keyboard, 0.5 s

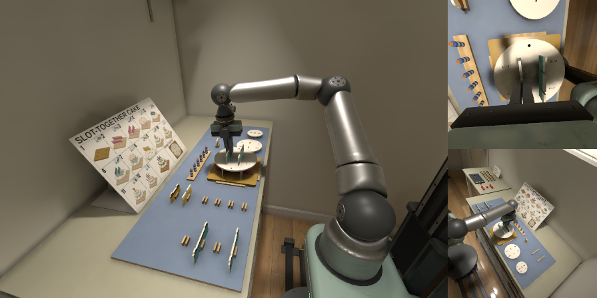R 9 419 707, 10 99 -3, 96 -10 -25, 3. Base. Camera 518, -2 50 86, 100 3 0

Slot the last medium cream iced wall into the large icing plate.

> a2 f2 w1 x3
